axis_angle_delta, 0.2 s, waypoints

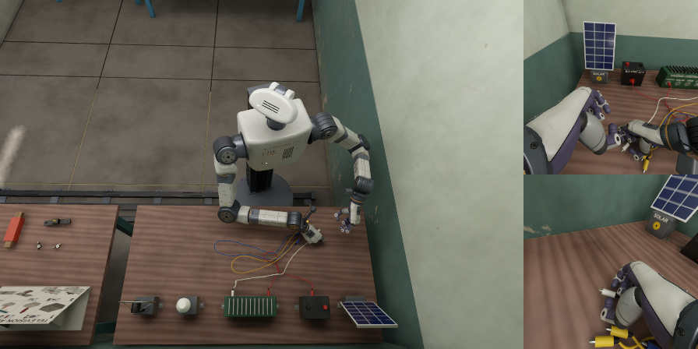R 442 142 -1, -17 42 -89, 93 37 0, 11, tips 17 28 106, 17 66 108, 6 43 74, -10 41 66, -22 39 60. L 463 195 179, 2 -62 -78, -100 -4 0, 11, tips 17 -29 106, 18 -65 108, 6 -43 74, -10 -40 66, -22 -39 60. Base. Camera 679 -295 1518, -38 15 -91, 30 95 4

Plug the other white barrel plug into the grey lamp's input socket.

right position: 0.0 0.0 -0.3; rotation: 0.50 -0.73 -0.46 0.1; thumb: 0.0 0.0 0.0; index: -0.1 0.0 0.0; middle: 0.0 0.0 0.0; ring: 0.0 0.0 0.0; little: 0.1 0.0 -0.1
left position: 0.0 0.0 0.0; rotation: -0.90 -0.16 -0.40 0.2; gripper: 1.1; thumb: 0.0 0.1 0.0; index: 0.0 0.0 0.0; middle: 0.0 0.0 0.0; ring: 0.0 0.0 0.0; little: 0.1 0.0 0.0
base: 0.0 0.0 0.0
